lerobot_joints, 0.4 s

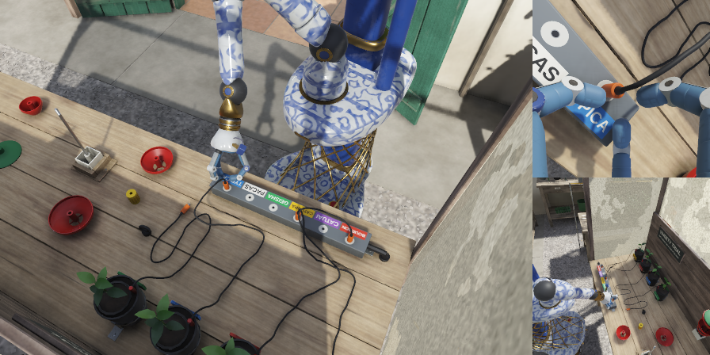R joints 69 43 61 134 45 -11 -18, 518 -32 871, 58 25 -78, 53 -84 13, 31, tips 0 -24 132, 21 12 133, -20 12 132. Torso joints 502. Base. Camera 903 477 1805, -41 -37 -83, -62 78 -4
{"j1.pos": 68.7, "j2.pos": 42.5, "j3.pos": 60.6, "j4.pos": 134.0, "j5.pos": 45.1, "j6.pos": -11.1, "j7.pos": -17.6, "grip.pos": 22, "thumb_x.pos": 0.0, "thumb_y.pos": -23.7, "thumb_z.pos": 132.4, "index_x.pos": 20.6, "index_y.pos": 11.7, "index_z.pos": 132.6, "middle_x.pos": -20.0, "middle_y.pos": 12.0, "middle_z.pos": 132.5, "t1.pos": 501.7, "forward.pos": 0.0, "left.pos": 0.0, "turn_left.pos": 0.0}

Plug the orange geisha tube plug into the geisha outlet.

{"j1.pos": 43.7, "j2.pos": 17.5, "j3.pos": 32.7, "j4.pos": 133.1, "j5.pos": 52.9, "j6.pos": 8.0, "j7.pos": -8.8, "grip.pos": 22, "thumb_x.pos": 0.0, "thumb_y.pos": -24.3, "thumb_z.pos": 133.1, "index_x.pos": 20.9, "index_y.pos": 11.2, "index_z.pos": 132.6, "middle_x.pos": -19.5, "middle_y.pos": 12.4, "middle_z.pos": 132.0, "t1.pos": 501.7, "forward.pos": 0.1, "left.pos": 0.0, "turn_left.pos": 0.0}
